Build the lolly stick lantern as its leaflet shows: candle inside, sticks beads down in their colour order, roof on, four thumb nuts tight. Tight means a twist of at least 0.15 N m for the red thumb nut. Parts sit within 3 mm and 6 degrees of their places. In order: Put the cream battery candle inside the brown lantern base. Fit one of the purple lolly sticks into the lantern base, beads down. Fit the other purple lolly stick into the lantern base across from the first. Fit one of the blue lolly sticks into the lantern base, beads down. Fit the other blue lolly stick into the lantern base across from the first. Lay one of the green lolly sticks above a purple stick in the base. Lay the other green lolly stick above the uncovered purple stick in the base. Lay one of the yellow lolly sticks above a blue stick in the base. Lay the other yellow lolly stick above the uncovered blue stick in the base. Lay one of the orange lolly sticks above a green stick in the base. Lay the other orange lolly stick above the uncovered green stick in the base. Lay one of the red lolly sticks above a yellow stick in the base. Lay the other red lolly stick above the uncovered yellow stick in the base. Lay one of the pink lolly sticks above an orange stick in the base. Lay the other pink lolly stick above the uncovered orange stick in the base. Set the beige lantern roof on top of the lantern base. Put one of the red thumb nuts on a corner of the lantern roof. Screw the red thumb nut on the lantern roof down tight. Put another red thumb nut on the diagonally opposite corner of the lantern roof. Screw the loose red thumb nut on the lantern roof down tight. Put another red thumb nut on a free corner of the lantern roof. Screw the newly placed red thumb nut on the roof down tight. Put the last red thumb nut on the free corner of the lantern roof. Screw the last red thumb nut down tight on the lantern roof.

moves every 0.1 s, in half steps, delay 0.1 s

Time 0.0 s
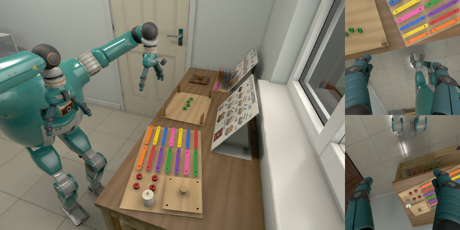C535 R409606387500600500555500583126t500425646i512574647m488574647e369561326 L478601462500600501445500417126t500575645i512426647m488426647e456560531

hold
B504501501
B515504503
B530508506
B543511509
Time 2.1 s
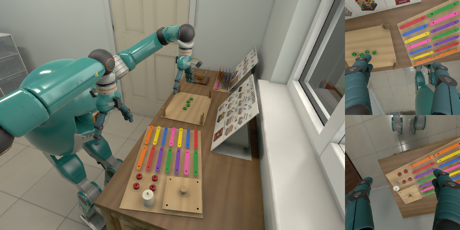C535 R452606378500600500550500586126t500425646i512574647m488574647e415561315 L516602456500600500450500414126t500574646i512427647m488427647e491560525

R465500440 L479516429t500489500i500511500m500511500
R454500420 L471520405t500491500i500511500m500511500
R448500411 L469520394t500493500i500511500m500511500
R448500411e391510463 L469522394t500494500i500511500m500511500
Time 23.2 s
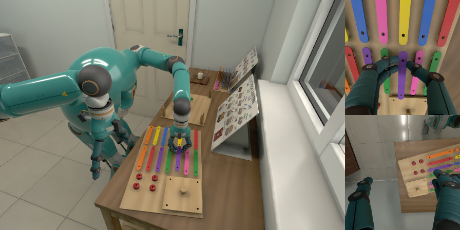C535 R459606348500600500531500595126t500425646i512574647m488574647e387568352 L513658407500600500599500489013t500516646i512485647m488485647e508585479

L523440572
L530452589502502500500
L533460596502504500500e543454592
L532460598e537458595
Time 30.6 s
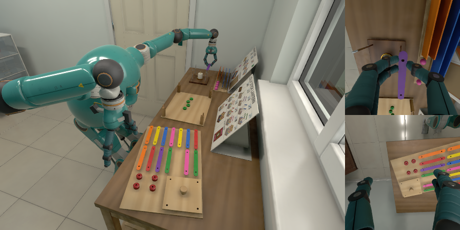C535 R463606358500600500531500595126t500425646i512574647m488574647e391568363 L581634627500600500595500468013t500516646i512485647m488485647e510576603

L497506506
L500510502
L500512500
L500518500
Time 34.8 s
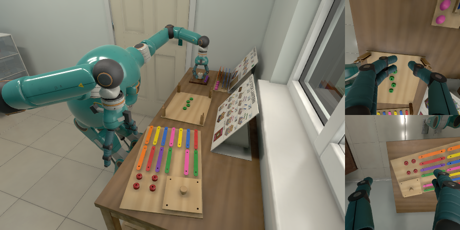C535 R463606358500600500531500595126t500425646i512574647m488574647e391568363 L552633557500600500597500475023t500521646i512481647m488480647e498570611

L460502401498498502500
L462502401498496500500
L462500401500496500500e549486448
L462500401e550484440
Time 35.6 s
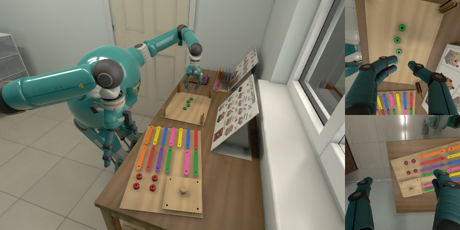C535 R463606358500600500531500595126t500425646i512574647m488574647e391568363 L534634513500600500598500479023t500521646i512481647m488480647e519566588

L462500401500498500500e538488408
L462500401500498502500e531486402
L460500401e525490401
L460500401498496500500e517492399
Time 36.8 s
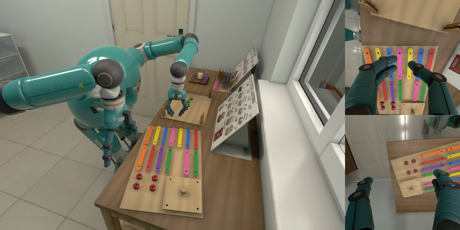C535 R463606358500600500531500595126t500425646i512574647m488574647e391568363 L509638450500600501599500485023t500521646i512481647m488480647e527566521

L463534407498496500500
L465534408
L465536408500498500500
L465536408500498500500
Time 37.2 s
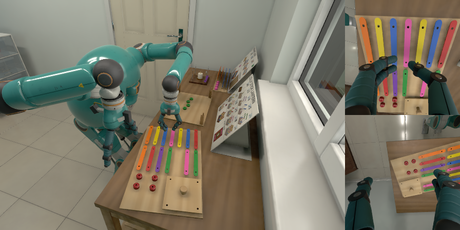C535 R463606358500600500531500595126t500425646i512574647m488574647e391568363 L500647427500600501599500487023t500521646i512481647m488480647e518572500

L464534410498498500500
L471528427
L479520449498498500500
L491510472
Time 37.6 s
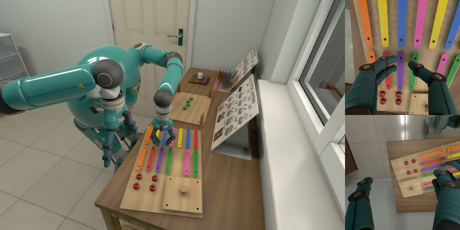C535 R463606358500600500531500595126t500425646i512574647m488574647e391568363 L493654409499600501599501488023t500521646i512481647m488480647e504581483

hold
L500500500
hold
hold
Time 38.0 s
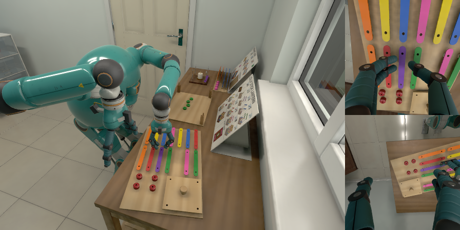C535 R463606358500600500531500595126t500425646i512574647m488574647e391568363 L492654407500600500599501489023t500521646i512481647m488480647e501583480

L502514502
L501528504
L499536504
L498538502t500495500i500504500m500505500
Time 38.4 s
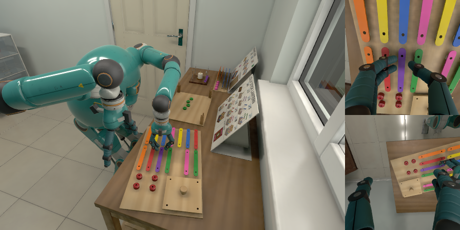C535 R463606358500600500531500595126t500425646i512574647m488574647e391568363 L492658408500600500599500489023t500521646i512481647m488480647e501585480

L498528500t500494500i500505500
L500514500t500494500i500505500m500505500
L500506500t500494500i500505500m500506500
Lt500497498i500502499m500503499
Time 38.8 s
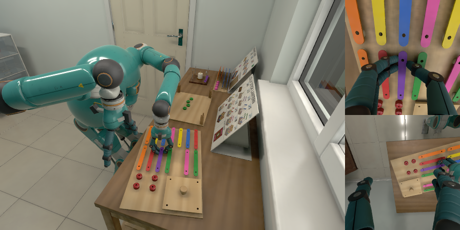C535 R463606358500600500531500595126t500425646i512574647m488574647e391568363 L492663408500600500599500489015t500516646i512484647m488484647e501588480

Lt500494497i500504498m500505498
L500502500t500491496i500507497m500507497
Lt500491496
Lt500491497
L500498500
L500480500
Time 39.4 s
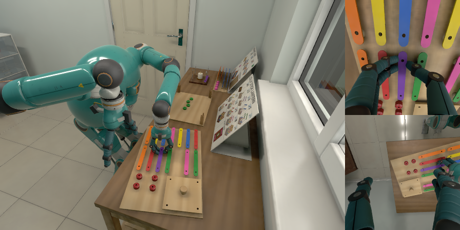C535 R463606358500600500531500595126t500425646i512574647m488574647e391568363 L492663408500600500599500489013t500515645i512485646m488485647e501588480

L501460504
L510446524
L519440548500502500500
L527446572
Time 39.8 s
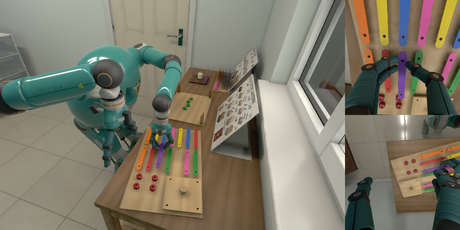C535 R463606358500600500531500595126t500425646i512574647m488574647e391568363 L493656410500600500599500489013t500515646i512485646m488485647e504583483

L532456588500502500500
L535464592
L537464595502502500500
L537464595502504500500
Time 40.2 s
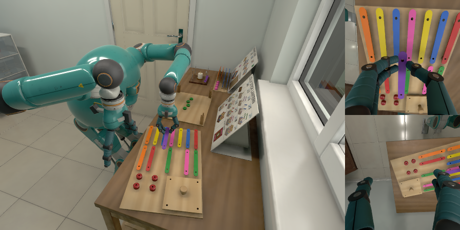C535 R463606358500600500531500595126t500425646i512574647m488574647e391568363 L499647425500600499599500487013t500515646i512485646m488485647e518572499

L537464595
L536466597502502500500e531468595
L534468596502504500500
L536476597
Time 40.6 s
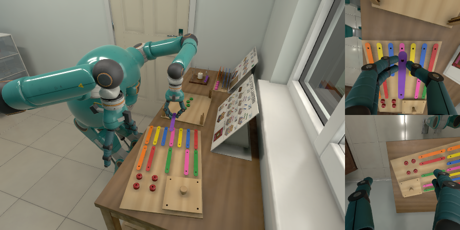C535 R463606358500600500531500595126t500425646i512574647m488574647e391568363 L508638449501600499599499485013t500515646i512485646m488485647e527565520

L536484599
L536492601502502500500
L534498600502504500500
L533500602e494500605
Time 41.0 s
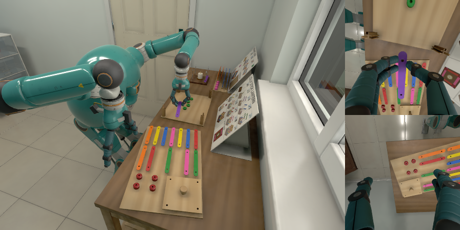C535 R463606358500600500531500595126t500425646i512574647m488574647e391568363 L515634471500600500599499483013t500515646i512485646m488485647e530563543

L533500602500502500500e486502607
L533500602500504500500e477504608
L531500602
L531498602502502500500
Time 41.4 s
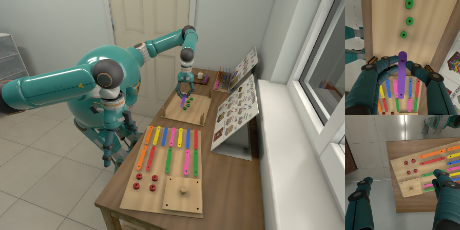C535 R463606358500600500531500595126t500425646i512574647m488574647e391568363 L523634493500600499598499481013t500515646i512485646m488485647e527564568

L531500602502504500500
L531502602
L529500603502502500500
L529498603500502500500e438508578
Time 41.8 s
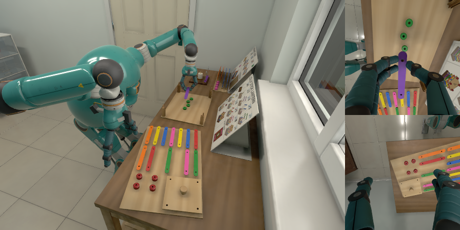C535 R463606358500600500531500595126t500425646i512574647m488574647e391568363 L530634516500600500598500479013t500515646i512485646m488485647e518567590

L529500601500502500500e435506571
L529500603502502498500
L527500603502504498500
L527500603
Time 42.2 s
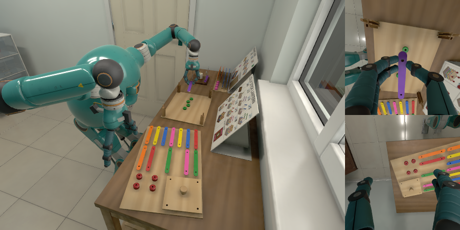C535 R463606358500600500531500595126t500425646i512574647m488574647e391568363 L535634536500600499597500477013t500515646i512485646m488485647e504569606

L527500603500502500500
L525500603502504500500
L525500603
L525500603500502500500
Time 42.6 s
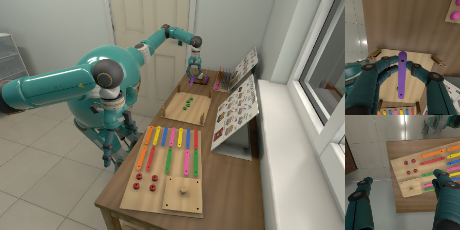C535 R463606358500600500531500595126t500425646i512574647m488574647e391568363 L541634559500600499597500475013t500515646i512485646m488485647e490571616

L525500605500502500500
L525500605500504498500e469510514
L523498602
L523498604502502500500
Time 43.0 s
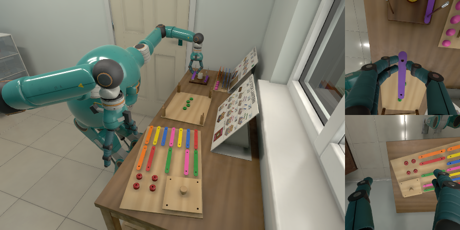C535 R463606358500600500531500595126t500425646i512574647m488574647e391568363 L547634582500600499596500473013t500515646i512485646m488485647e481572620

L522500606502502500500
L521500604502504498500
L521500604
L521500604500502498500m500508497
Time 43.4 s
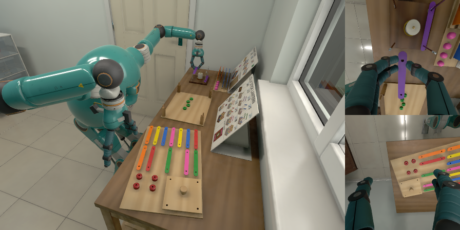C535 R463606358500600500531500595126t500425646i512574647m488574647e391568363 L552633605500600499596500471013t500515646i512485646m488485647e479573621

L520502599500502500500
L516500578502502500500
L511500551
L505500525502502498500
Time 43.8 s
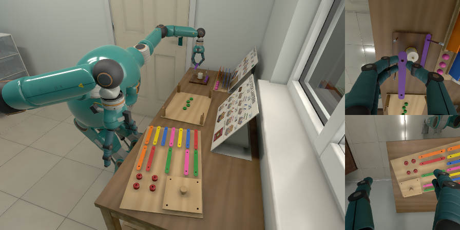C535 R463606358500600500531500595126t500425646i512574647m488574647e391568363 L556633629500600499595500469013t500515646i512485646m488485647e482572620

hold
hold
hold
hold
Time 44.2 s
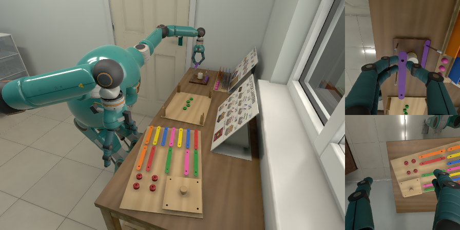C535 R463606358500600500531500595126t500425646i512574647m488574647e391568363 L557633632500600500595500468013t500515646i512485646m488485647e483572619

L494502509
L488504520500502500500e493510507
L487504524500504500500e493506505
L488504520500504500500e495500503
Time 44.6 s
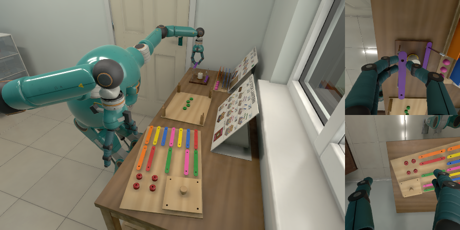C535 R463606358500600500531500595126t500425646i512574647m488574647e391568363 L555634635500600500595500467013t500515646i512485646m488485647e482573620

L491506513e496500501
L497504506e498502502
L500508502
L500512500
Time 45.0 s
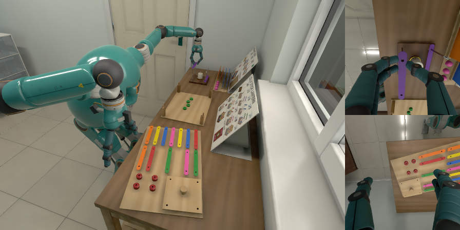C535 R463606358500600500531500595126t500425646i512574647m488574647e391568363 L554635638500600500594500466013t500515646i512485646m488485647e481573620

L500518498
L500528500
L500548500
L500568498
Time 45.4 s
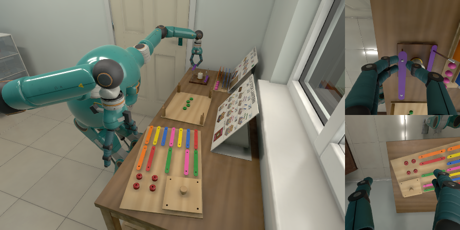C535 R463606358500600500531500595126t500425646i512574647m488574647e391568363 L554640638500600500594500466013t500515646i512485646m488485647e481574620

L502576498
L500572500
L500556502
L500538500t500493497i500505498m500505498
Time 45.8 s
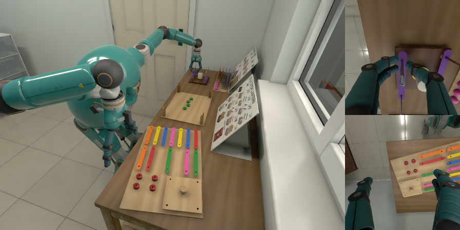C535 R463606358500600500531500595126t500425646i512574647m488574647e391568363 L554655637500600500594500466013t500515646i512485646m488485647e485574619

L500522500t500498499i500502499m500502499
L500512500t500501500i500499500m500499500
Lt500502500i500498500m500498500
Lt500503500i500497500m500497500
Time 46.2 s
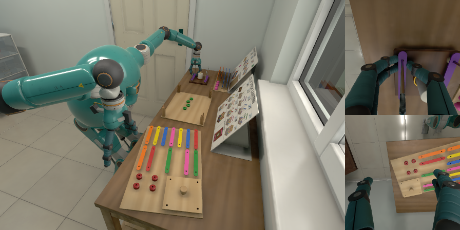C535 R463606358500600500531500595126t500425646i512574647m488574647e391568363 L554661637500600500594500466015t500516646i512484646m488484647e487575618

Lt500503500i500497500m500497500
Lt500503500i500498500
hold
hold
L500480500
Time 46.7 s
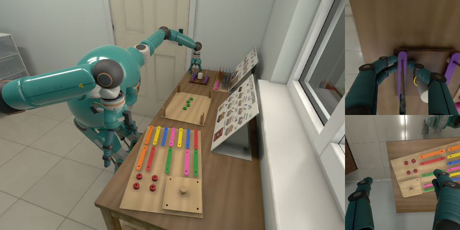C535 R463606358500600500531500595126t500425646i512574647m488574647e391568363 L554661637500600500594500466022t500521646i512481647m488481647e487575618

L500456500
L500428500
L498406498
L497398493e478500508
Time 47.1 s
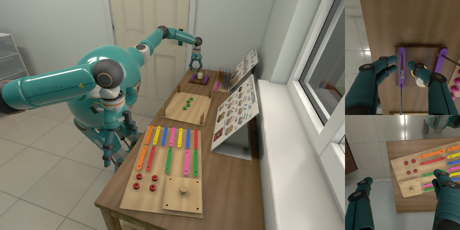C535 R463606358500600500531500595126t500425646i512574647m488574647e391568363 L554651637500600500594500466023t500521646i512481647m488481647e484574619

L496404481
L493430450
L489460418500498502500
L486482402500496502500
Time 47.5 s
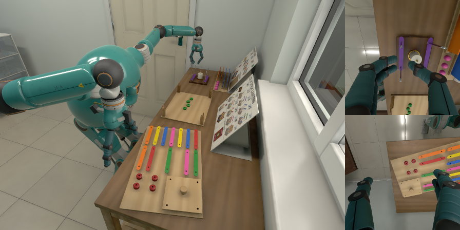C535 R463606358500600500531500595126t500425646i512574647m488574647e391568363 L553631629501600500594500467023t500521646i512481647m488481647e479573621

L485496395
L486500393498496502500e498504502
L485500395498496502500e504506501
L485500395498496500500e513500496
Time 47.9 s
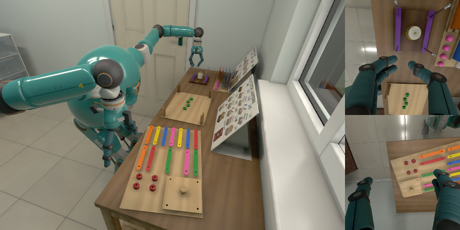C535 R463606358500600500531500595126t500425646i512574647m488574647e391568363 L550629607500600500595500470023t500521646i512481647m488481647e476573622

L486502393498496500500e520498494
L486500393500496502500
L486500393500496502500
L486500393
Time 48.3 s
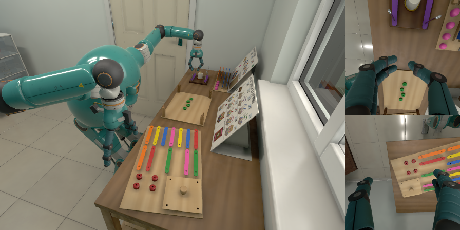C535 R463606358500600500531500595126t500425646i512574647m488574647e391568363 L546629583500600501596500472023t500521646i512481647m488481647e480573620

L485500395498496500500
L483500395
L485500395498496502500
L486500393498496502500
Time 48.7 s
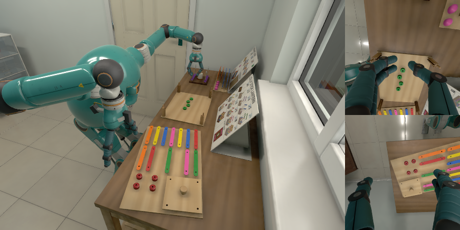C535 R463606358500600500531500595126t500425646i512574647m488574647e391568363 L543629563500600501597500474023t500521646i512481647m488481647e490571616

L486500393500496500500
L485500395500496500500e566484443
L485500395498496500500
L486498393498496500500
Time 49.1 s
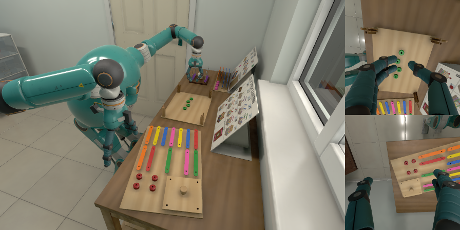C535 R463606358500600500531500595126t500425646i512574647m488574647e391568363 L540629536500600501598500478023t500521646i512481647m488481647e505569605

L485500395500496502500
L486500393
L486500393498496500500e549484414
L485500395
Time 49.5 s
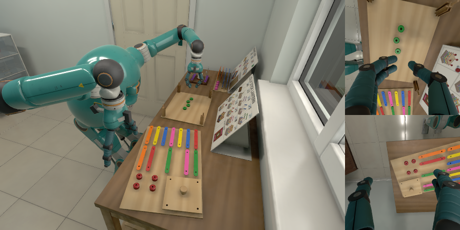C535 R463606358500600500531500595126t500425646i512574647m488574647e391568363 L536629513500600501598501480023t500521646i512481647m488481647e519566588

L483498397500496500500
L483500395500496500500
L486500393498496500500
L486500393498496500500
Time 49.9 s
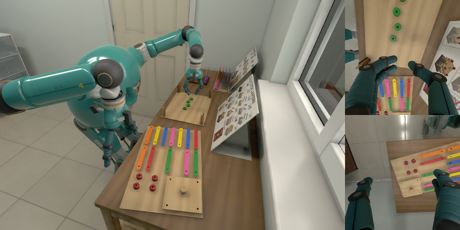C535 R463606358500600500531500595126t500425646i512574647m488574647e391568363 L533629492500600501599500483023t500521646i512481647m488481647e528564566

L485502395e509494398
L485510397498498500500
L487522400498496500500
L487542408500496500500
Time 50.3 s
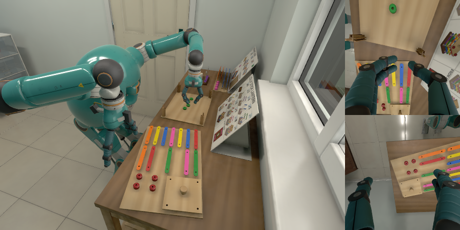C535 R463606358500600500531500595126t500425646i512574647m488574647e391568363 L530631466500600500599500486023t500521646i512481647m488481647e531564543

L490560417
L491576429498498500500
L492584444
L495568462498498498500
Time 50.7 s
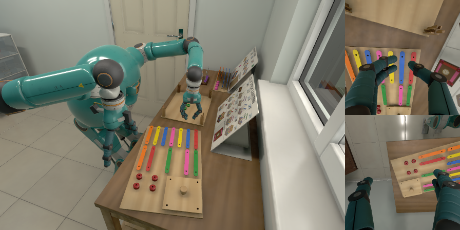C535 R463606358500600500531500595126t500425646i512574647m488574647e391568363 L528643450499600501599501488023t500521646i512481647m488481647e530572524

L497546475
L498524487
hold
hold
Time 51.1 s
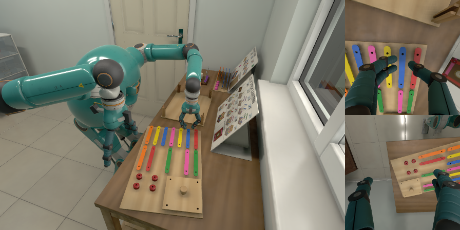C535 R463606358500600500531500595126t500425646i512574647m488574647e391568363 L527654444500600500599500489023t500521646i512481647m488481647e529578517

hold
hold
L500514500
L500530500
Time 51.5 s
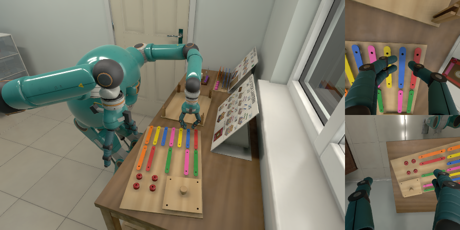C535 R463606358500600500531500595126t500425646i512574647m488574647e391568363 L527654444500600500599500489023t500521646i512481647m488481647e529578517

L502540502
L502540500t500495500i500504500m500505500
L500530500t500494500i500505500
L498516500t500494500m500505500
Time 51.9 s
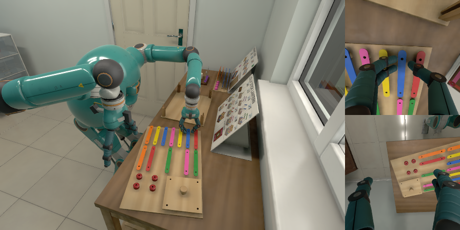C535 R463606358500600500531500595126t500425646i512574647m488574647e391568363 L527662444500600500599500489019t500519646i512482647m488482647e529583516

Li500505500
L500502500t500497499i500501500m500502499
Lt500494497i500503498m500504498
Lt500491496i500505498m500506498
Lt500490496i500507497m500507497
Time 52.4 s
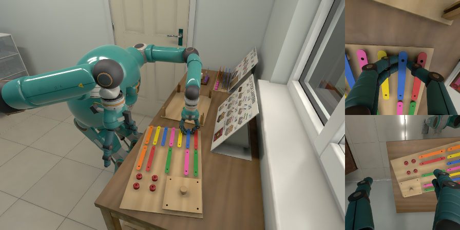C535 R463606358500600500531500595126t500425646i512574647m488574647e391568363 L527663444500600500599500489015t500516646i512485647m488484647e529584516

hold
L500498500
L500480500m500507498
L500458502
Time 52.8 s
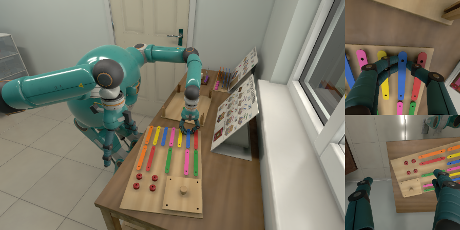C535 R463606358500600500531500595126t500425646i512574647m488574647e391568363 L527664444500600500599500489013t500515645i512485646m488485646e529584516

L500430508500498502500e499454514
L503408519500494502500
L505402536500490500500
L508410552500488500500
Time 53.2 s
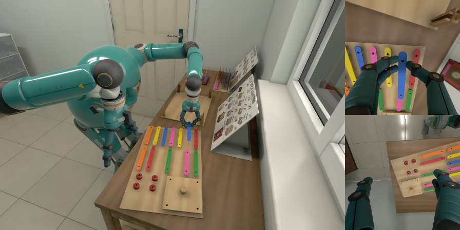C535 R463606358500600500531500595126t500425646i512574647m488574647e391568363 L527652446500600500600500490013t500515645i512485646m488485647e529575520

L511428571500484500500
L512446586502480500500
L514470596502478500500
L513488602502476502500
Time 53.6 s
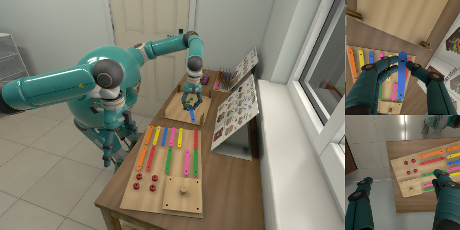C535 R463606358500600500531500595126t500425646i512574647m488574647e391568363 L529633461500600500600500503013t500515645i512485646m488485647e530565536

L514498607500474502500
L517502605500474500500e487492601
L517504605502474500500e481496598
L515502605502476500500e475502597
